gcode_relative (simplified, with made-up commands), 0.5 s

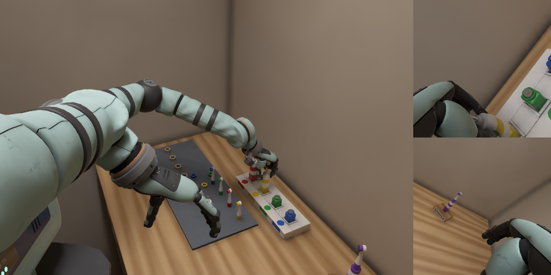R 341 33 1205, 0 0 -100, 100 0 0, 81, tips 13 -10 103, 18 89 104, 3 90 105. L 517 538 898, -1 0 -100, -92 -40 1, 11, tips 13 -22 104, 13 -55 105, 6 -37 56. Base. Camera 423 -310 1586, -10 84 -54, 99 10 -2

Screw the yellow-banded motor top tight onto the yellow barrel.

T2 G91 G1 X-0.5 Y1.5 Z0.9 A-0.2 B-0.3 C-47.0 S0.0
T2 M100 (middle) 0.0 -1.1 -2.7
